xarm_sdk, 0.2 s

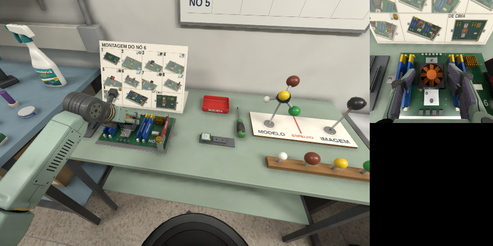R 671 320 70, 64 -1 -77, -1 -100 0, 73. Base. Head 9 46. Camera 236 12 530, 69 10 -72, 15 -99 0
arm.set_servo_cartesian([671.5, 320.4, 70.1, -179.9, -39.8, -0.7])
arm.set_gripper_position(515)
base.move(0.0, 0.0, 0.0)
head.move(8.7, 45.8)

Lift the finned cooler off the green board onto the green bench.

arm.set_servo_cartesian([671.5, 320.4, 54.1, -179.9, -39.8, -0.7])
base.move(0.0, 0.2, 0.0)
